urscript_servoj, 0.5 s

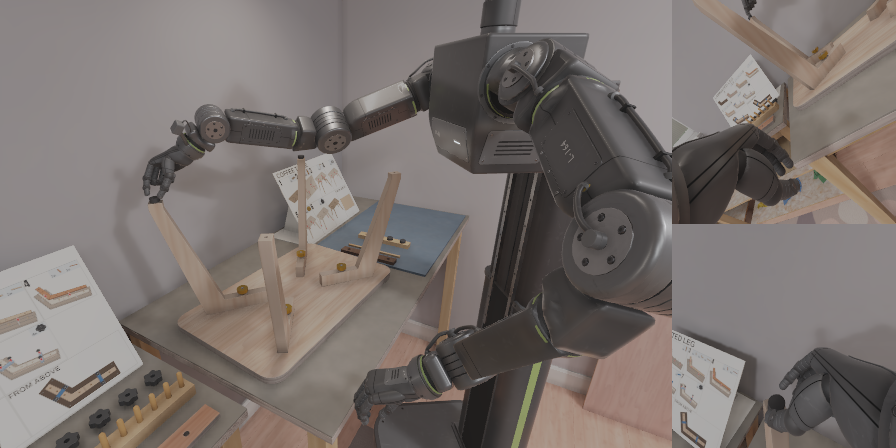R joints 63 4 -41 48 21 -57 71, 751 -67 360, 27 48 -84, 87 -49 0, 16, tips 13 19 105, 13 60 105, 6 36 62, -8 33 53, -18 33 49. L joints 26 69 -101 105 -56 -38 125, 301 282 61, 19 -5 -98, -93 29 -20, 13, tips 13 -27 104, 17 -52 106, 3 -52 105, -11 -52 102, -23 -54 92. Torso joints 898. Base. Camera 394 726 605, -6 -92 -39, -100 7 -1
servoj([1.1080, 0.0747, -0.7110, 0.8420, 0.3579, -0.9906, 1.2363]) # right
rq_move(203) # right
set_thumb([0.013, 0.019, 0.105]) # right
set_index([0.013, 0.060, 0.105]) # right
set_middle([0.006, 0.036, 0.062]) # right
set_ring([-0.008, 0.033, 0.053]) # right
set_little([-0.018, 0.033, 0.049]) # right
servoj([0.4604, 1.2044, -1.7610, 1.8387, -0.9833, -0.6642, 2.1784]) # left
rq_move(215) # left
set_thumb([0.013, -0.027, 0.104]) # left
set_index([0.017, -0.052, 0.106]) # left
set_middle([0.003, -0.052, 0.105]) # left
set_ring([-0.011, -0.052, 0.102]) # left
set_little([-0.023, -0.054, 0.092]) # left
set_torso([0.898])
set_base([0.000, 0.000, 0.0000])

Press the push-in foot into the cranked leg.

servoj([1.1172, 0.0712, -0.7100, 0.8322, 0.3603, -0.9959, 1.2291]) # right
set_index([0.013, 0.059, 0.105]) # right
set_ring([-0.008, 0.034, 0.055]) # right
set_little([-0.018, 0.032, 0.050]) # right
set_middle([0.003, -0.052, 0.106]) # left
set_base([0.000, 0.000, -0.0002])
